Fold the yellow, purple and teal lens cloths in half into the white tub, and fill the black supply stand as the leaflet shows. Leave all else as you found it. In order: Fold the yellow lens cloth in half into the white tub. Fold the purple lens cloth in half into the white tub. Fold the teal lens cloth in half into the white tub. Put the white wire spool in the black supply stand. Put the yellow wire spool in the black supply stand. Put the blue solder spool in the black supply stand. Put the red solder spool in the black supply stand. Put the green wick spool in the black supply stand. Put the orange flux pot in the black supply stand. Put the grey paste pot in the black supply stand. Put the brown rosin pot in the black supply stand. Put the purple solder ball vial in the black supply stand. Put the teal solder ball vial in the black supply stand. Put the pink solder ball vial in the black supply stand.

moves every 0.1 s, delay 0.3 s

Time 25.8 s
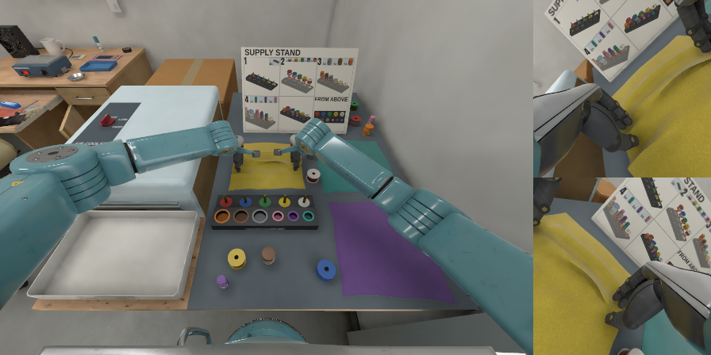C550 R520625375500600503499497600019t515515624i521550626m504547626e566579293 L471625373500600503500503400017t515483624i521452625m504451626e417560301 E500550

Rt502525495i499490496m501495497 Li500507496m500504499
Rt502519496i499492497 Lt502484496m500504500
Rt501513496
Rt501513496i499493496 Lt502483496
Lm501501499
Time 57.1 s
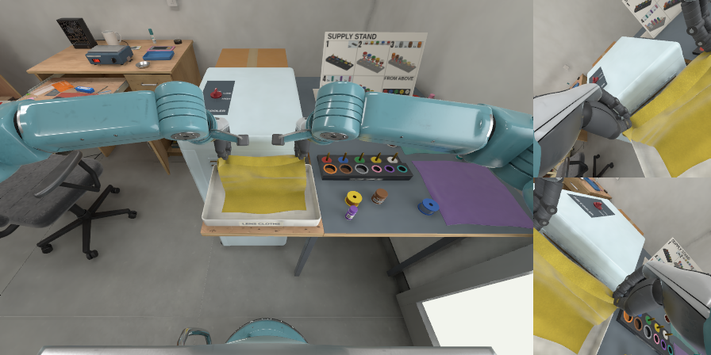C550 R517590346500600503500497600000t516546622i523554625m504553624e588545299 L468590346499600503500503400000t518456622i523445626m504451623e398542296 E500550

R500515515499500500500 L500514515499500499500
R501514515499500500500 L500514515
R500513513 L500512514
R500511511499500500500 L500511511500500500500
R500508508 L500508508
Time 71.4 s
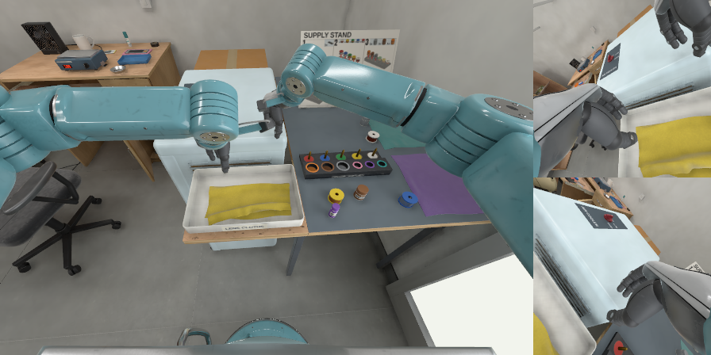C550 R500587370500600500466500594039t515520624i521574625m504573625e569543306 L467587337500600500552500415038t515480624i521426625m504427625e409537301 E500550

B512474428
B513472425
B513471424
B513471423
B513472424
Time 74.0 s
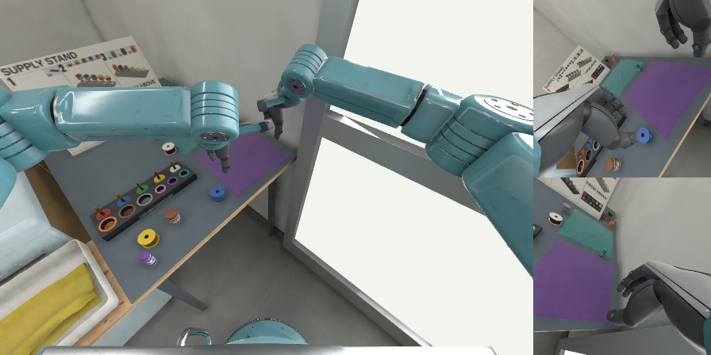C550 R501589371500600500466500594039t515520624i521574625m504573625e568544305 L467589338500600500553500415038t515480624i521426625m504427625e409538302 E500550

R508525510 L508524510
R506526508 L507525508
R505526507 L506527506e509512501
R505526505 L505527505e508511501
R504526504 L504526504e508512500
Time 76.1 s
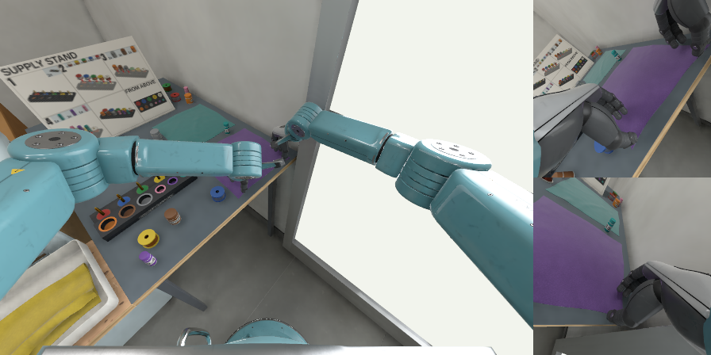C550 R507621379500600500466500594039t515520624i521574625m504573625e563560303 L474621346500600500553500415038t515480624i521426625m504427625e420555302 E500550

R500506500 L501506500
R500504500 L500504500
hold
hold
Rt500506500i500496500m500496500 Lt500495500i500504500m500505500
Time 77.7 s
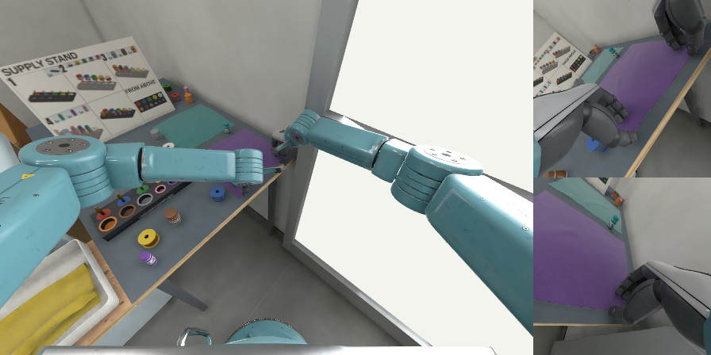C550 R507624380500600501465499594022t515528624i521562625m504567625e562562302 L474624346500600501553500415023t515475625i521436625m504438625e421557302 E500550

Rt500505500i500496500 Lt500495500i500505500m500499500
Rt500506500i500495500 Lt500493500i500505500
Rt500507500i500495500 Lt500494499i500506499
Rt500508499i500495500 Lt500492499i500507499
Rt500509499i500495500 Lt500492499i500506500
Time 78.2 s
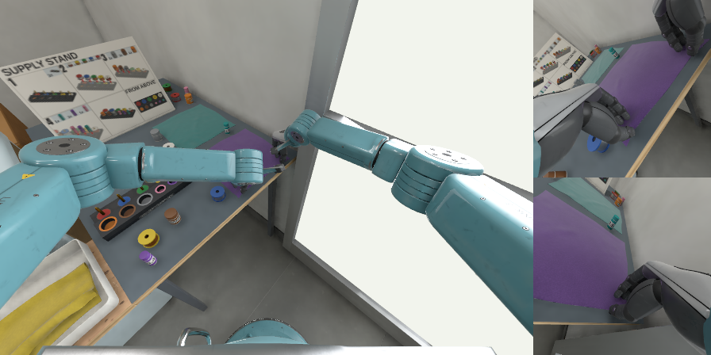C550 R507624379500600501465499594017t515530625i521557625m505568625e562562303 L474624346500600501553501415014t515469625i521441626m504439625e421557302 E500550

Rt500510499i500495500
Ri500495499 Lt500492499i500505500
Rt500511499i500495499 Lt500491499i500506499
Rt500513498 Lt500490499
Lt500489499
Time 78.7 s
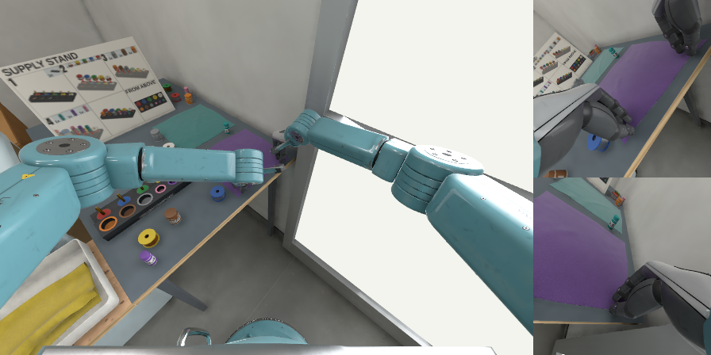C550 R507624379500600501465500594011t515532626i521550625m505567625e562562303 L475624346500600500553500415008t515466626i521448626m504438626e421557303 E500550

Rt501518494i499496498m500496499 Lt500488498
Rt503526490i499489496m500493498 Lt500487497i500503499m500502499
Rt504532485i498485492m500490496 Lt502479492i499509496m500506498
Rt504529487 Lt503470487i498514493m501509497
Rt505523489i496486494m500497499 Lt504468485i497516492m501508497
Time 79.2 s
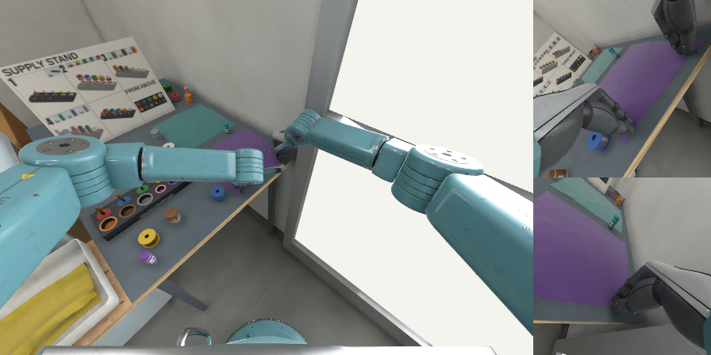C550 R507624379500600501465500594001t514540625i522547625m505564625e562562303 L475624346500600500553500415003t515464627i521453624m504439625e420557303 E500550

Rt506516492 Lt504472487
hold
Rt507516492
Ri499488494m500497499
hold
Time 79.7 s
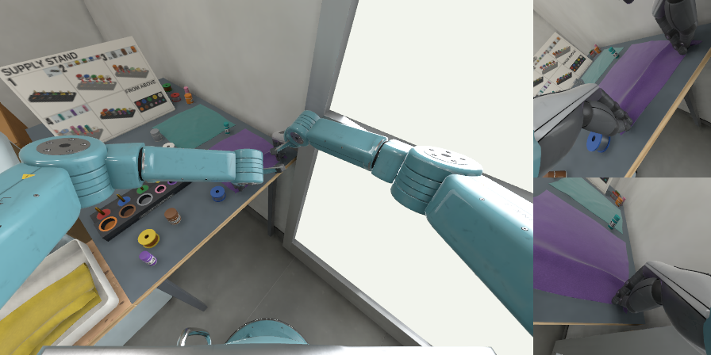C550 R506625379500600501465499594000t511552621i520544623m504560623e562562302 L475625346500600501553501415000t513457624i521453624m505444624e421557302 E500550

hold
R501499501 L499501500
R501496501 L498498500
R500494502 L498495501
R499493501e502493502 L499493501e499493502
R499492500 L499492500
R499492500 L499493500
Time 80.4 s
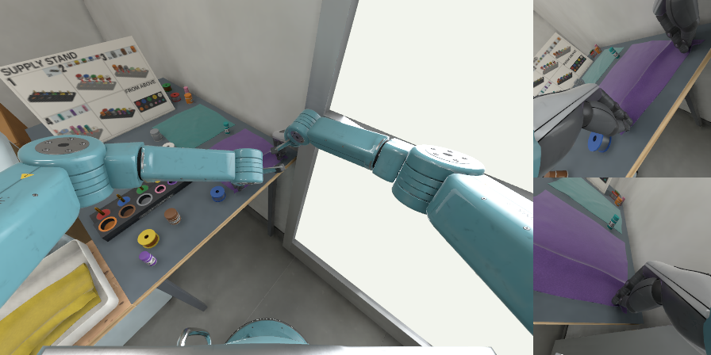C550 R507624379500600501465499594000t511552621i520544623m504560623e562561302 L474623346500600500553500415000t511456624i521455624m505444624e420557302 E500550

R499492500i499489494 L500492501
R499492500i499490494 L500492501
R500493501 L499493501
R500494501t506510496i500495497m500499499 L499494500
R500496500t504502500i501500501m500501501 L500496500
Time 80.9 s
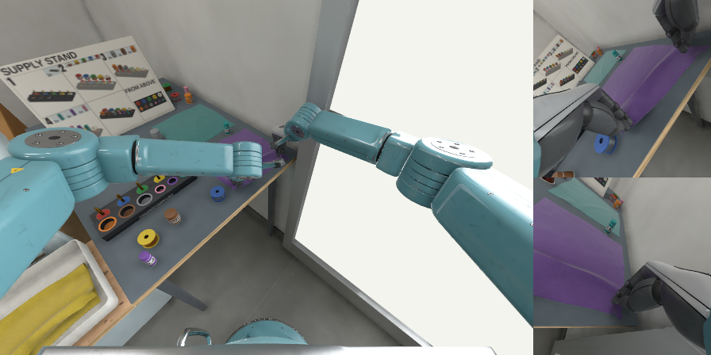C550 R506619379500600501465499594000t511552620i520543623m504560623e563558303 L474619346500600500553501415000t511456624i521455624m505444624e419553303 E500550

Rt503494502i502505502m500504501
R500500500
Ri501502501m500502501
hold
Rt502497501i501502501
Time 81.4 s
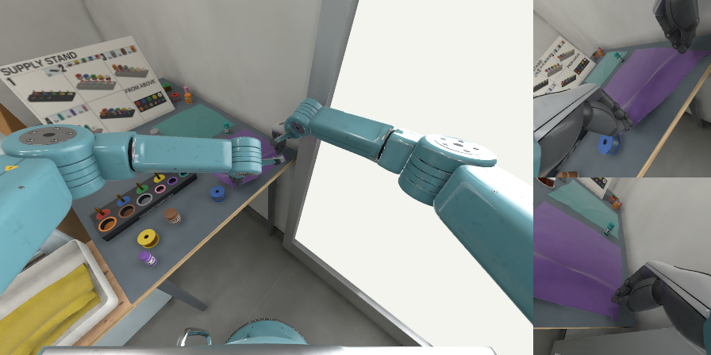C550 R506617379500600501465499594000t511550621i522546624m504564625e564557303 L474617346500600500553501415000t511456624i521455624m505444624e419553303 E500550

hold
hold
Ri501503501
hold
hold
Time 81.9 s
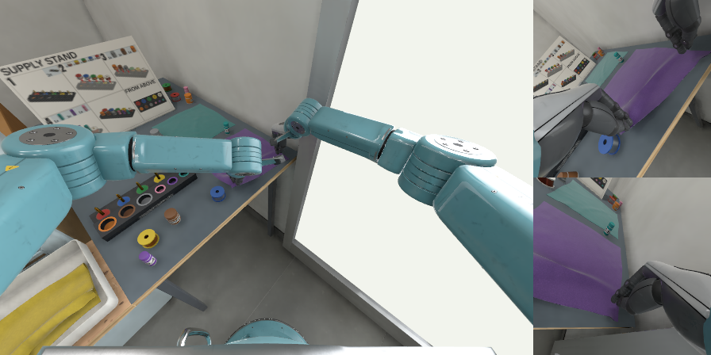C550 R506617379500600501465499594000t511548621i522545624m504564625e564557303 L474617346500600500553500415000t511456624i521455624m505443624e419553303 E500550

R500501500i502503501
R500503500t502494501i502507502m500501500
R499504500t501482502i503517504m500506500
R499505499t501472502i502529504m500511500
R499506499t501474501i501527502m500510500
R500506499t501483500i499519499m500507500
R500506500
R500506500t502497501i498503499
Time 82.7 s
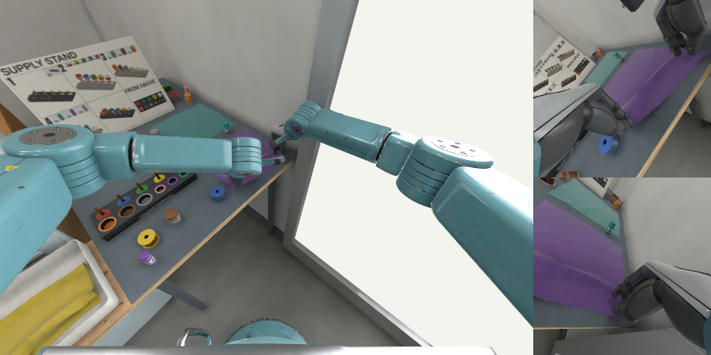C550 R506620379500600501465499594031t512525624i525568628m504573625e563559303 L474617346500600500553500415000t511456624i521455624m505443624e419553303 E500550

R499506499i498501499
R499506499
R500506500t501501500
R500505500
R500504500t501501500i499500499
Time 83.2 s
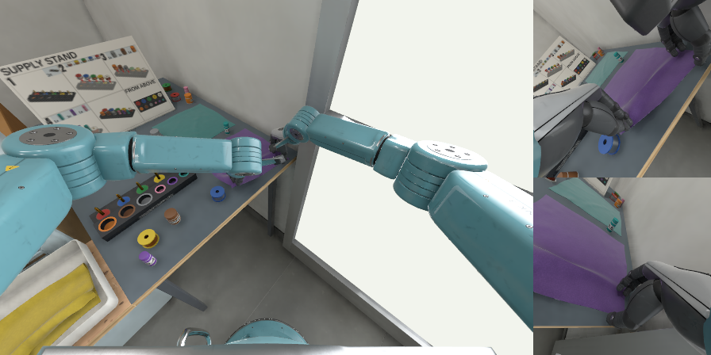C550 R506623379500600501465499594045t514517624i522576626m504576625e562560303 L474617346500600500553500415000t511456624i521455624m505443624e419553303 E500550

R500504500
R500504500
hold
R500504499
hold
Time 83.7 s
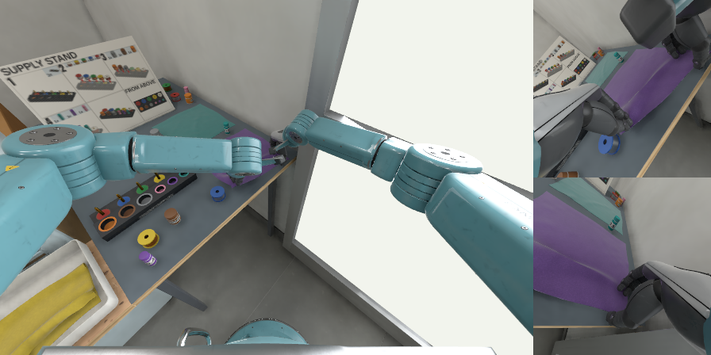C550 R506624379500600501465499594044t515517624i521576625m504576625e561561303 L474617346500600500553501415000t511456624i521455624m505443624e419553303 E500550

hold
Rt501505500i500495500m500495500
Rt501511500i500490500m500489500
Rt501512500i500489500m500488500
Rt500508500i500494500m500499500
Rt501507498i500496499m500497499
Rt501516496i500491498m501493498
Rt502525492i499485495m501488497
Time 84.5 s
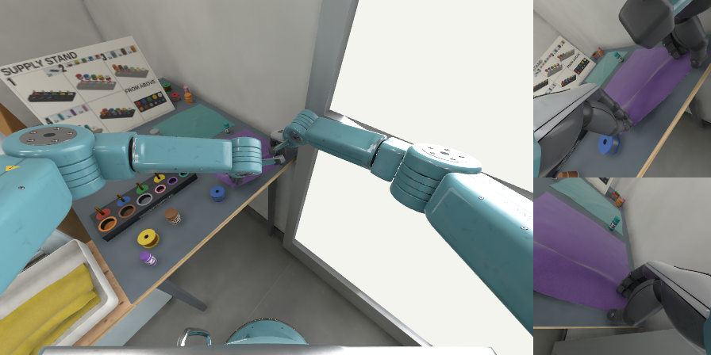C550 R505624379500600501465499593027t515526625i521566625m504570626e561561303 L474617346500600500553500415000t511456624i521455624m505443624e419553303 E500550

hold
Ri499491497m500491498
Rm500495499
R501502500t501507498i500493499
Rt501504499i500494499m500499501
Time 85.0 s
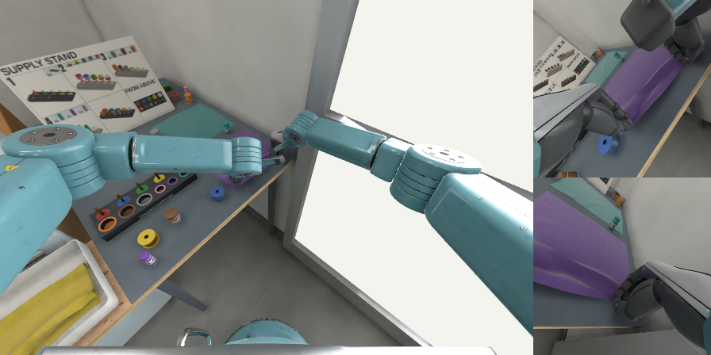C550 R505625379500600501465499594001t516543620i520557622m505560623e561561302 L474617346500600500553501415000t511456624i521455624m505443624e419553303 E500550

Rt500501501i501497500
Rt500499501i500498500
Rt500497501i500499500m500501501
Rt500496502i500500501
Rt500502500i500497500m500499501
Rt501511496i500492497m500496499
Rt502519492i500487495m500493498
Rt502519492i499487494
Rt502518492
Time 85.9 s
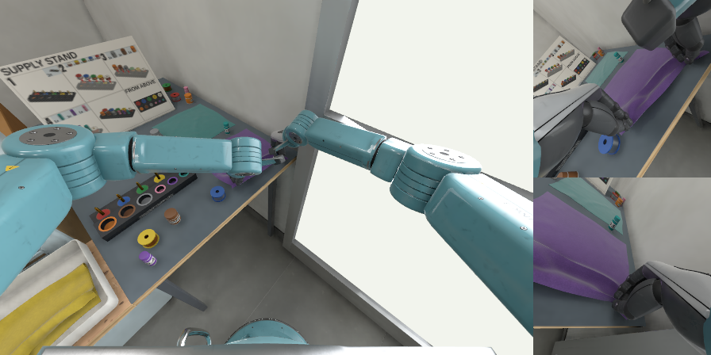C550 R505625379500600501465499594000t516541622i521555624m505557624e561561302 L474617346500600500553501415000t511456624i521455624m505443624e419553303 E500550

Rt502518492i499486494m500496498
Rt502518492
hold
Rm500495498
Rt502519491
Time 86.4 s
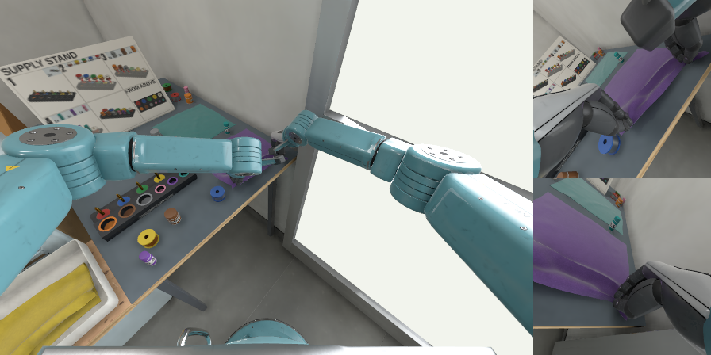C550 R505625379500600501465499594000t516542622i521555624m504554623e561561303 L474617346500600500553501415000t511456624i521455624m505443624e419553303 E500550

Ri498486495
hold
R500501499 L499499501
R500499499t502520491i497486494m501495498 L499498501
R501495500 L500497500
R500491501 L500496500
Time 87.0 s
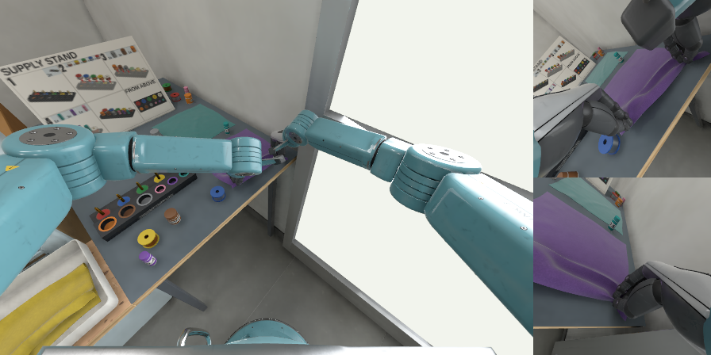C550 R505624379500600501465499594000t516542622i523552624m504553623e561561302 L474617346500600500553501415000t511456624i521455624m505443624e419553303 E500550

R499488501 L499496501
R499488501 L499496501
R499488501 L499496500
R499489501 L500496500
R499489501 L500496500
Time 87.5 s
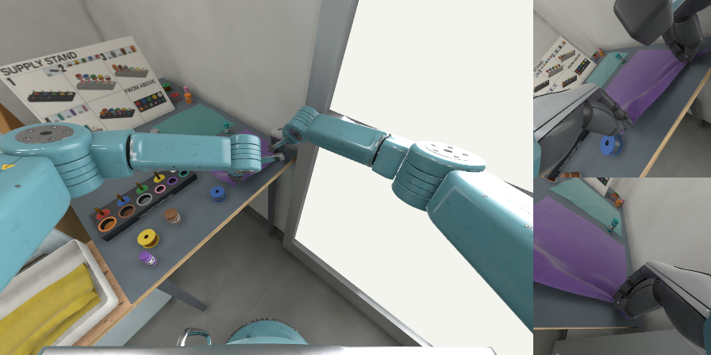C550 R505621379500600501465499594000t514543622i520553625m505552623e562559303 L473615347500600500553501415000t511456624i521455624m505443624e419552303 E500550

R499489501 L499496501
R499489501 L499496501
R499490501 L499496501
R500494501
L500499500
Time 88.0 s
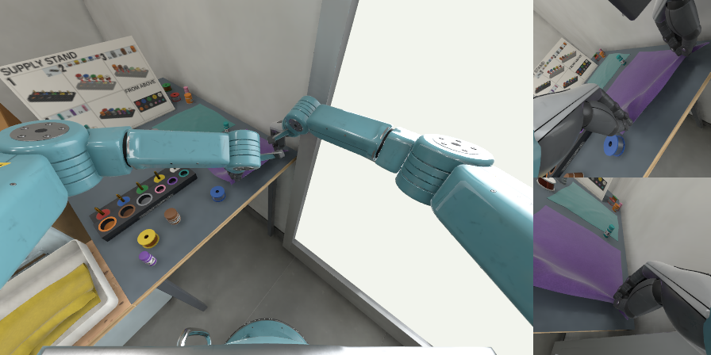C550 R505614380500600501465499594000t514543622i520553625m505552623e563556304 L473613347500600500553500415000t511456624i521455624m505443624e418551303 E500550

hold
hold
R499499500 L499499500
R497493502 L497494502
R494486505500500501500e495489502 L495487505501500501500
R491478507501500502500 L492478507
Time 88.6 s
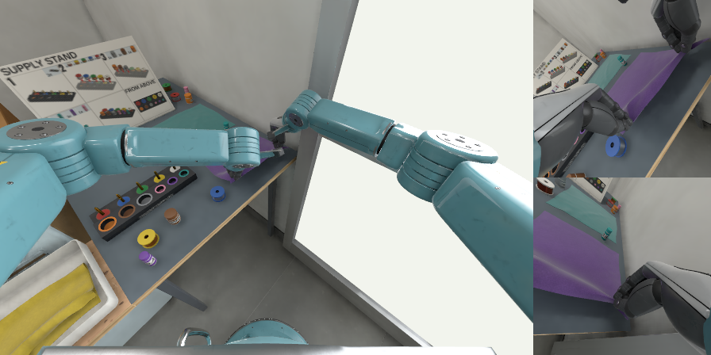C550 R504612380500600501465499594000t514543622i520553625m505552623e563556304 L473612347500600500553500415000t511455624i521455624m505443624e418550303 E500550

R490473509 L489472508501500501500e491481500
R489469509502500501500 L489469508502500502500
R489468508502500502500 L490469508502500502500
R492468506502500502500 L491468507502500502500
R493467505502500503500 L492467506502500503500
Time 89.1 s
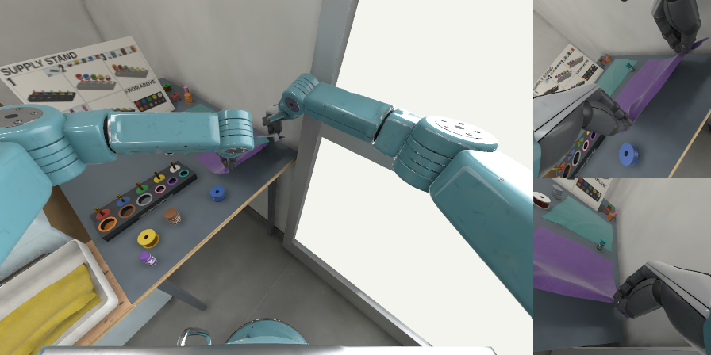C550 R500600384498600502465497594000t514543622i520553625m505552623e558549306 L468600351498600503553504415000t511455624i521455624m505443624e414543303 E500550

R494467504503501503500 L492467505502500503500
R495467503503501503500 L493467505503501503500e498478499
R495467503503501503500 L493467504503501504500e499480499
R495466502504501504500 L494466503503501504500e498481498
R496466501504501504500 L495467502504501504500e499482498
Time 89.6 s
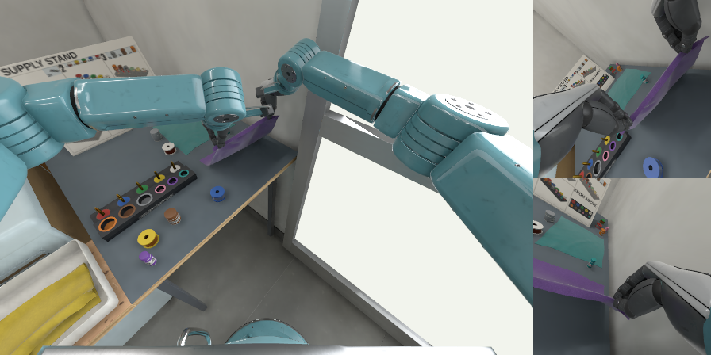C550 R496583386493600507466491594000t514543622i520553625m505552623e557542307 L464583354493600507552510415000t511455624i521455624m505443624e412534302 E500550

R498467500504502504500 L496466501504501504500e499480497
R499466497504503504500 L498466499504503504500e499478496
R501466494504504504500 L499466497504504504500e499472494
R505468489505505504500 L500469495504505504500
R508471485505507504500e522488497 L500471495505507504500
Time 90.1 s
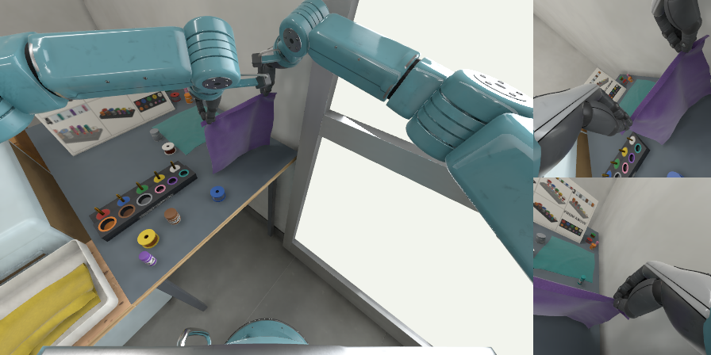C550 R494563386486598515471481594000t514543622i520553625m505552623e559535307 L461563355485598515548520414000t511455624i521455624m505443624e411523301 E500550

R511476482504509503500e524488495 L501475493504509503500
R513480478502510502500 L502479492503510503500
R514486476501511502500 L503485491502511502500
R516489474501512501500 L505490490501512501500
R517492472501512500500 L507493488501512500500
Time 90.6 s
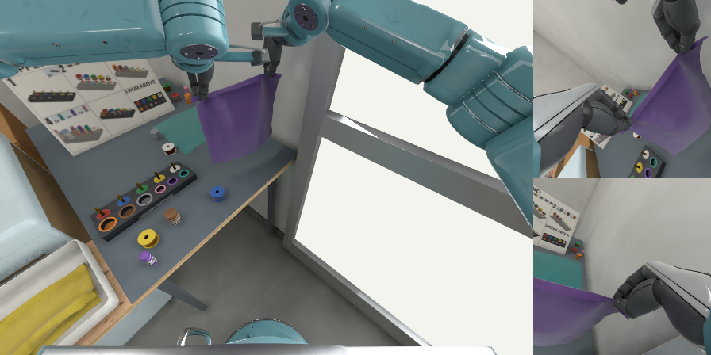C550 R499549377483595525487473595000t514543622i520553625m505552623e570529305 L461549352482595525533529410000t511455624i521455624m505443624e408514297 E500550

R517494472501512500500 L508494488501512500500
R517496472500512500500 L509495488501512500500e491496494
R517497471500512500500 L510497489500512501500
R517498470500512500500 L511499488500512501500
R517500470499512500500e508493496 L511499488500512500500
